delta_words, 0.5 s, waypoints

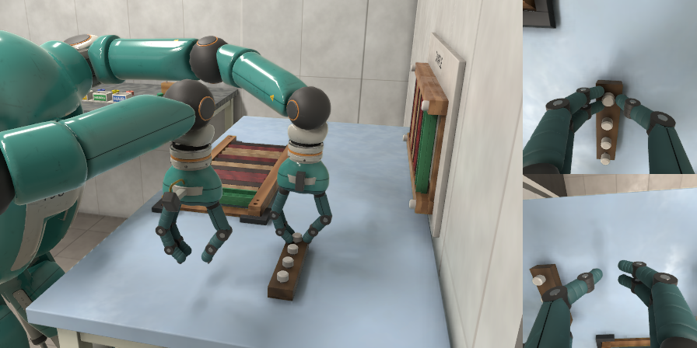R -100 390 686, 0 100 0, -97 0 24, 22, tips 0 -19 145, 12 20 146, -12 19 146. L 72 421 809, -4 100 1, 97 4 -24, 16, tips 0 17 145, 12 -16 146, -12 -15 146. Base. Camera 458, 0 35 94, 100 -1 0

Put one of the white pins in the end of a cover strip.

R right 0 open 2t500498501i500500501m500501501 L right 0 close 12t500492497i500508498m500507499 B500500500
